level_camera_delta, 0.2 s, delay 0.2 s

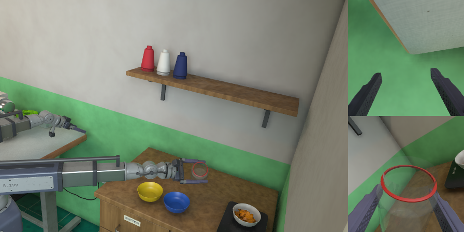R 205 669 1002, 97 9 24, 13 63 -77, 75. L -486 779 1492, 49 56 67, -80 0 59, 80. Camera 1598, 4 39 92, 99 -11 0

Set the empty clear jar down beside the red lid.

R421509560439482486491 L500500500500500500500
